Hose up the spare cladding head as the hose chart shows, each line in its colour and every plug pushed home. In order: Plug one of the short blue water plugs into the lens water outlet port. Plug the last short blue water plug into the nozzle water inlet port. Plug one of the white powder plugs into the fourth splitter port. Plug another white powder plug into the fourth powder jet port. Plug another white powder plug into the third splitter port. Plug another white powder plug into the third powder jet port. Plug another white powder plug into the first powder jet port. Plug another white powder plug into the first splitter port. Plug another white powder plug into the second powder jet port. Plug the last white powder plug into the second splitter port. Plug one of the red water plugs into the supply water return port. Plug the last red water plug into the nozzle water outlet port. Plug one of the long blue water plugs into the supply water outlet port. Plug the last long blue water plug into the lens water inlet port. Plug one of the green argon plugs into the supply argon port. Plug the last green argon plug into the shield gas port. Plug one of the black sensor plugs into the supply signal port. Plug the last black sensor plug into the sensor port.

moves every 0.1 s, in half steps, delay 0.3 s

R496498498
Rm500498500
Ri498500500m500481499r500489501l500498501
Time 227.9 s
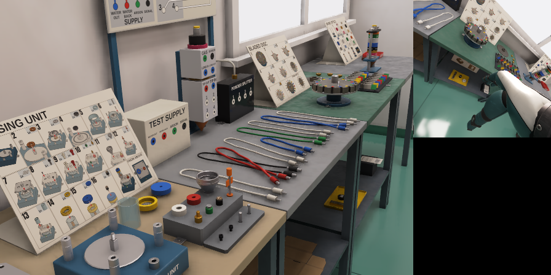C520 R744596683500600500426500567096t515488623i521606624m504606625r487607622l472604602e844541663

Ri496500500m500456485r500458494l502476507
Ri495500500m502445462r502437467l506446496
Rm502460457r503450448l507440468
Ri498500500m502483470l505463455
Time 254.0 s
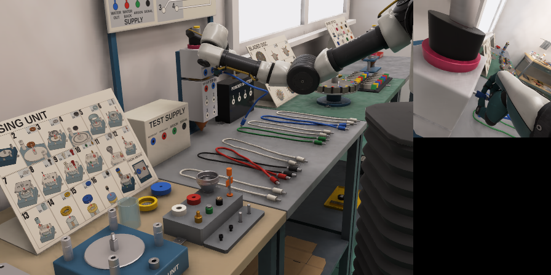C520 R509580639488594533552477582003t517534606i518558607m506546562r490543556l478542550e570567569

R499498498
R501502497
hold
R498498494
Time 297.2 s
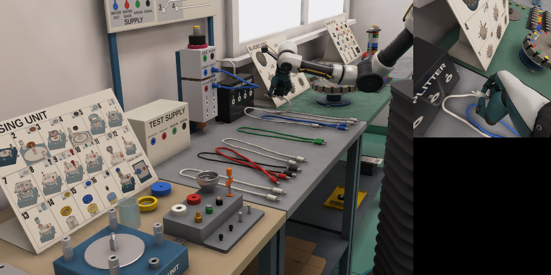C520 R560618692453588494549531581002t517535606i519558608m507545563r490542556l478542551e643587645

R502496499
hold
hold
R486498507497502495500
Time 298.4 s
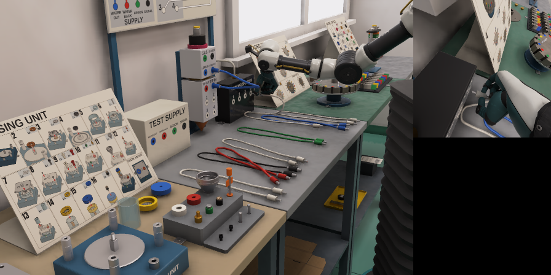C520 R548618699458590494554531578002t517535606i519558608m507545563r490542556l478542551e625578641

R492494506
hold
R492496503
hold
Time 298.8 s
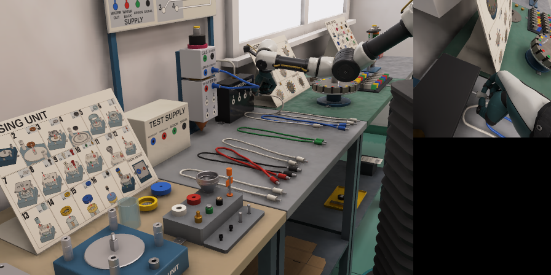C520 R547617700458591494555530578001t516535606i519558608m507545563r490542556l478542551e622576640

hold
R494496502
R499500498
R502502496
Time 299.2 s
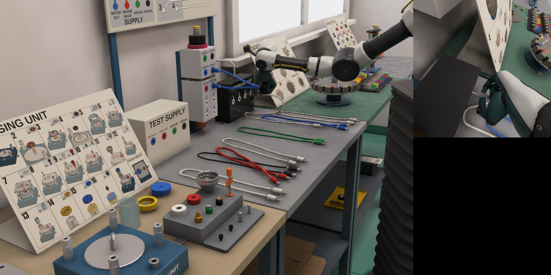C520 R547617700458591494555530578001t515535605i519558608m507545563r490542556l478542551e621575640

R499500496
R497496495
R497492495t506521487i505479485r500501500
R497490495
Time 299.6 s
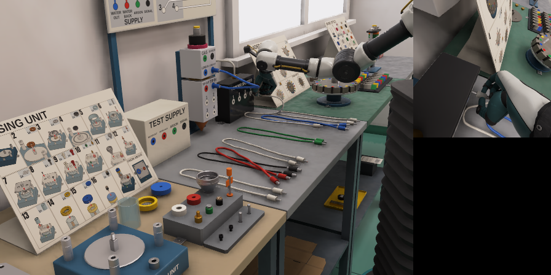C520 R547618700458590494554530578001t516535606i519558608m507545563r490542556l478542551e622576640

R498488497
R500488500
R501488504
R503488505
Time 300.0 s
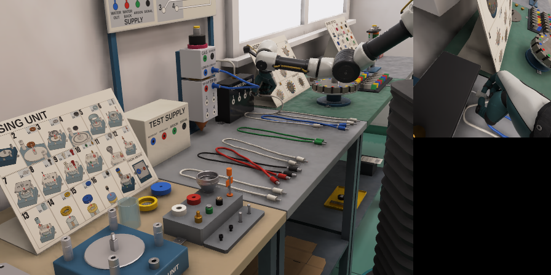C520 R546618699458591494554530578001t518535606i518558608m507545563r490543556l478542551e622576640

R503490505
R503496505
R505500504
R505502504
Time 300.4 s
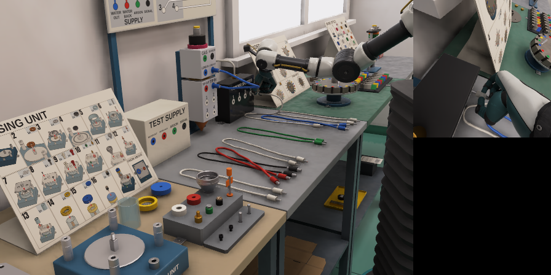C520 R547617700458590494554530578002t518535606i518558608m507545563r490543556l478542551e622576640

R504504502
R503504501
R502504499
R501504497
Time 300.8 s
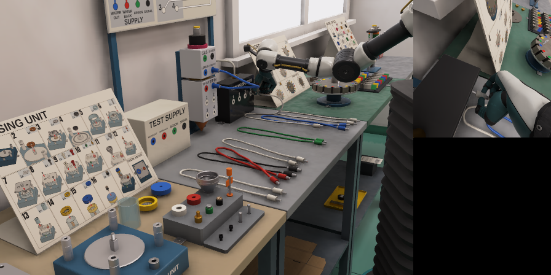C520 R547617700457590494554530579002t518535606i518558607m507545563r490543556l478542551e623576640

R501498497
R502494499
hold
hold
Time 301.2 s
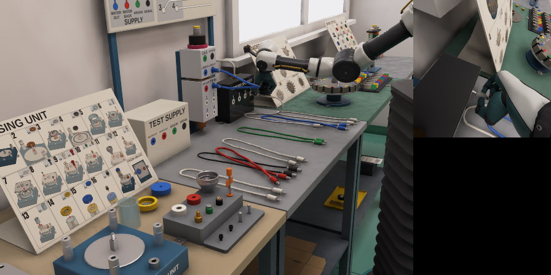C520 R546618700457590495554530579002t518535606i518557607m507545563r490543556l478542551e622576640

R498496501
R495496503
hold
hold
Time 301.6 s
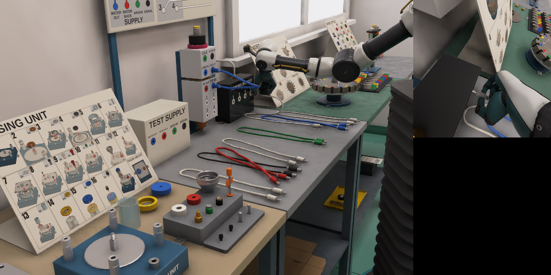C520 R546617700458590494554530578002t519535606i518557607m507545563r490543556l478542551e622576640

hold
hold
R500496500499504498500
R497494502499506498500
R494494502499506498500
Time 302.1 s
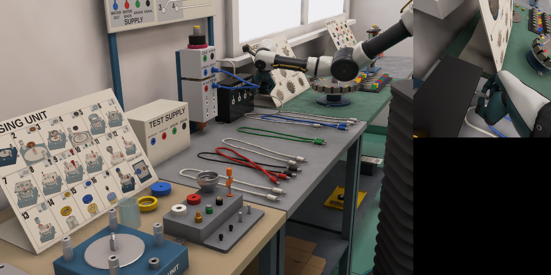C520 R545617700458590494554530578002t518535606i518557607m507545563r490543556l478542551e621575640

R491496504499506498500
R489496505499508498500
R486496507499510498500
R483496507499510498500
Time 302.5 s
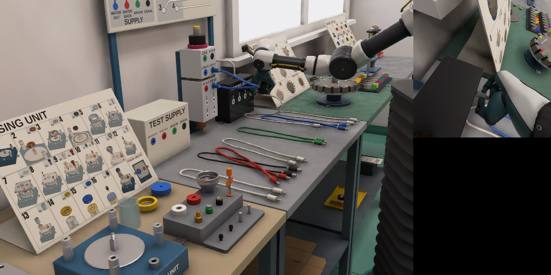C520 R545617701459591495557530576002t518535606i518558607m507545563r490543556l478542551e619573639

R483494507500508500500t504522486i505479485
R483494507500506500500
R487496502499504498500
R488494501
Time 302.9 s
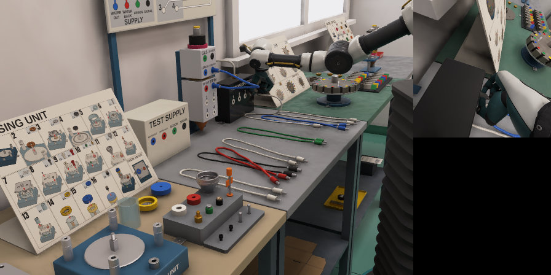C520 R544617701460592497563530572001t516535605i518558607m507545563r490543556l478542551e614568638

hold
hold
R496496498502492503500t503511494i502488493
R502496496504482507500t500499500i500499500
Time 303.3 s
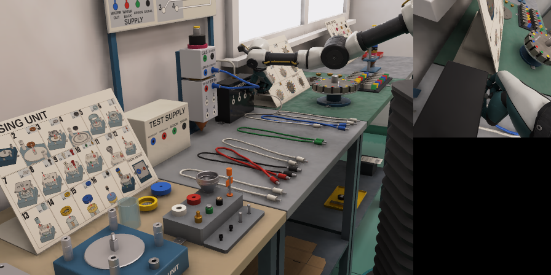C520 R543617702461592497565530570001t514536605i518558607m507545563r490543556l478542551e611563637

R507498496502482506500t500497500i500501500
R507498496501486504500t500495502i500503500
R504496499499502498500t500493500i499507499m500499503r500499502l500499501
R501490504496516493500t502493501i499508500m500499506r500500504l501497503
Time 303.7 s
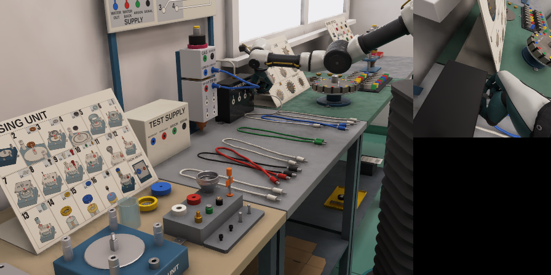C520 R544617702459591497560530574002t514535605i518559608m507545563r490543556l478542551e615569638

R505480504498508497500t502497500i499505500m500500506r500499504l500499504
R516476499501490502500t503499500i500501500m500500506r500497504l500499503
R535468495502488503500i500499500m500500505r500498504l500501504
R549456487501490504500t500495500i499505500r500498504l501499504
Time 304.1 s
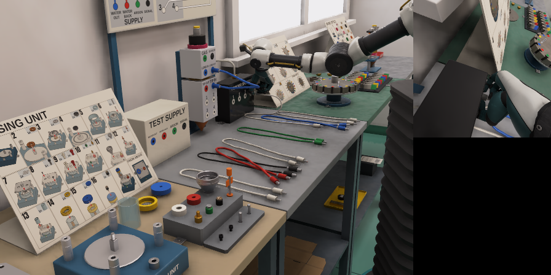C520 R544617703459591496561531573012t514528606i517566607m507544566r490542558l478541552e615568639

R552458473493474497500t498487506i498516508m500500502r500500502l501499504
R550466464487456487500t499483514i498523518r500500502
R544474461482442481500t501481516i499516515
R535482462482436481500t501488511
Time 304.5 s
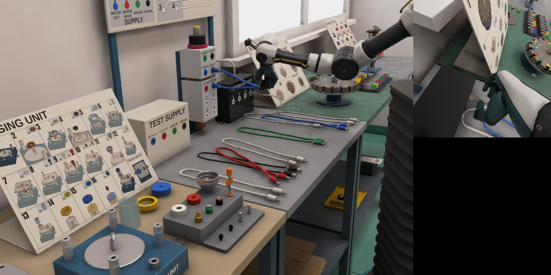C520 R550610702458591494556531577015t517526606i517568607m507544573r490540563l478540557e625576643

R529488464482434483500i500501501
R527490465481434486500r500500501
R527492465482434488500t500499500
R524494464482432491500t498499500
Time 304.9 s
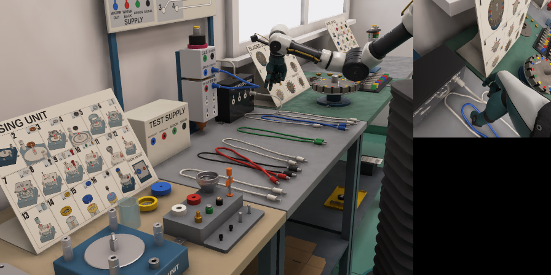C520 R560606693476593471526535590048t517504623i515590625m507544574r490540565l479539559e635577651

R523496463482432495500
R522494464483432497500
R522496464483434499500
R522498464482434502500
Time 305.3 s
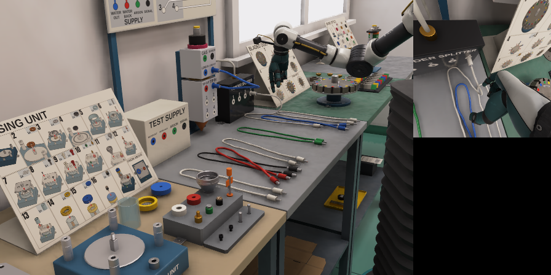C520 R566605685504588453484547587050t516503624i515591625m507544574r490540566l479539560e640575656

R522498464482432505500
R521498467483434507500
R521500467482434509500
R522500464482434512500
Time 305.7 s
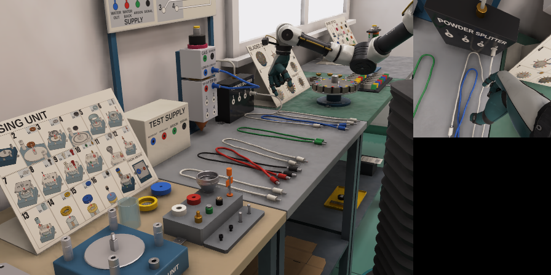C520 R572605677530582451446557562050t515502624i515591625m507544574r490540566l479539560e645574660

R522500464480436513500
R522500464480438516500
R523502463479436519500
R524504464480436521500
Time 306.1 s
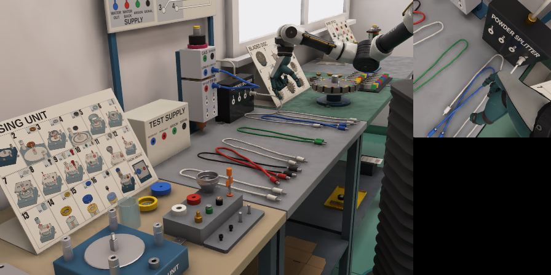C520 R576605671546579459423558525050t515502624i515591625m507544574r490540566l479539560e648572663

R524504464480440523500
R524504464478442524500
R526508463476442526500
R528512462476442528500
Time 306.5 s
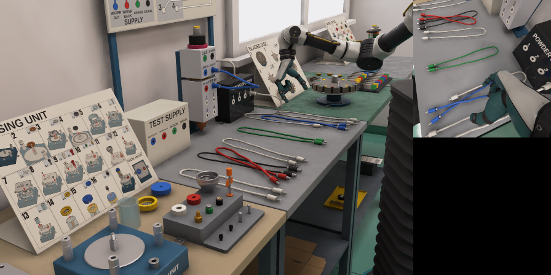C520 R581606663553581474416546470050t515502624i515591625m507544574r490540566l479539560e652571664

R529518464476446528500
R530526466476450528500
R531542467480462523500
R528554474487476516500
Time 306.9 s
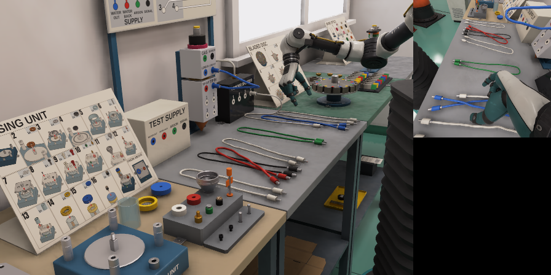C520 R587609656546587482432521430050t515502624i515591625m507544574r490540566l479539560e656570666

R520550484
R512536492
R505516497
R503502498
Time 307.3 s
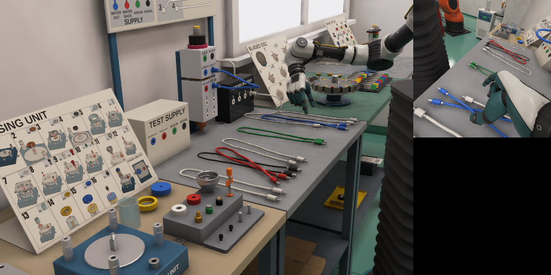C520 R592619649536591481454500411050t515502624i515591625m507544574r490540566l479539560e661573665

hold
hold
R499504477502498499500
R497512456502496499500
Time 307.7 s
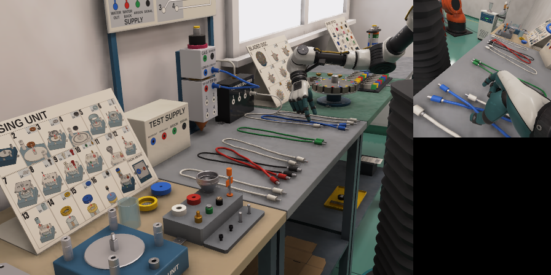C520 R594624649536591481455499411050t515502624i515591625m507544574r490540566l479539560e662575664

R495516450500496500500
R498514458500496500500
R500514476
R501514490
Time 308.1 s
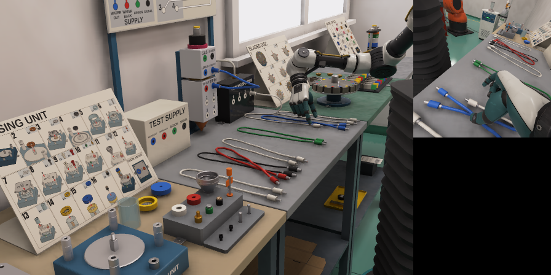C520 R594625644537591482456500410050t515502624i515591625m507544574r490540566l479539560e662579661

R497508488
R491502479
R493502483
R498504494
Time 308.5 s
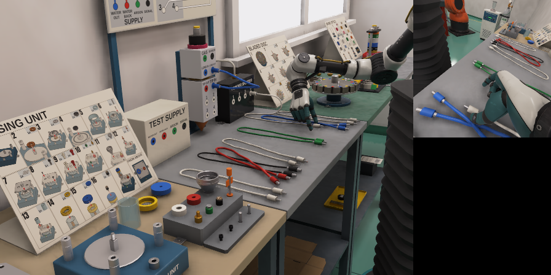C520 R593630638537591482457500410050t515502624i515591625m507544574r490540566l479539560e661583657

R503504501
R505504504
R509502518
R517498532t499503500
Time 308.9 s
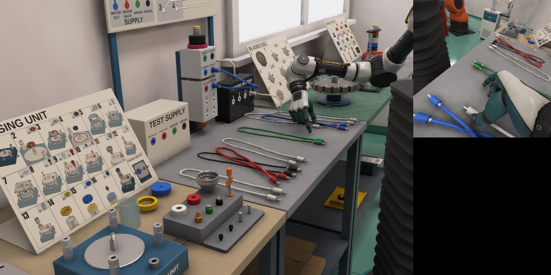C520 R592631636537591483457500410052t516501624i515591625m507544574r490540566l479539560e660586654

R522496540t500501500
R521496539
R513496523
R502496503
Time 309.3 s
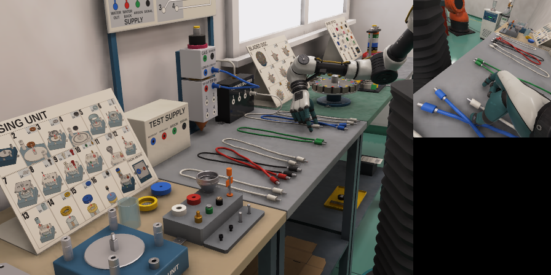C520 R594631641537591482457500410050t515503624i515591625m507544574r490540566l479539560e661583657

R499496496
hold
hold
hold
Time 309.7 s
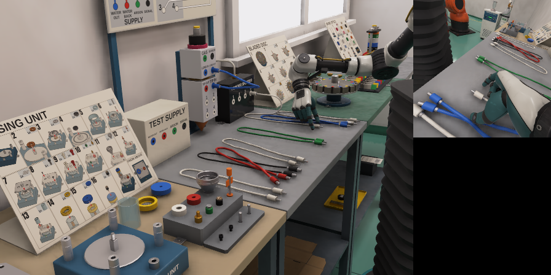C520 R596631645537591482457500410050t515503624i515591625m507544574r490540566l479539560e663580660

R498496494500514500500
R496496491500526500500t500501499i500496497
R497496492500520500500t501508493i501487483
Rt501512484i501488483
Rt500510484i501491487
